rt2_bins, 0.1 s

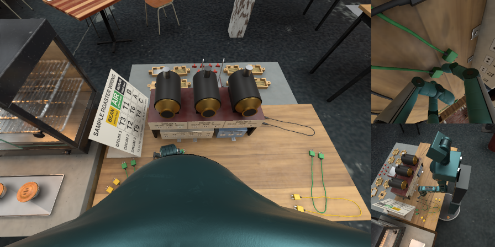R 338 -1 17, 28 -46 -84, 46 -71 54, 42, tips 0 30 106, 26 15 152, -25 14 153. Base. Head -3 60. Camera 97 -3 852, 50 -2 -87, -5 -100 0

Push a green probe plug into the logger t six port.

0 128 128 127 128 128 128 184 128 128 128 128 128 128 128 128 128 128 128 128 128 128
